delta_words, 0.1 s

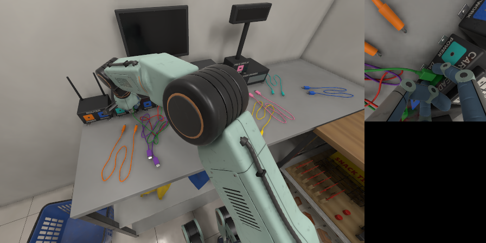R -238 451 496, -11 93 36, -35 -38 86, 33, tips 0 29 102, 19 11 148, -20 11 147. Base. Head -21 47. Camera 490, 0 73 68, 100 0 0

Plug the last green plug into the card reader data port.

R right 1 up 3 near 2 tipaway 0 open 2t500500500i499503498m496500497
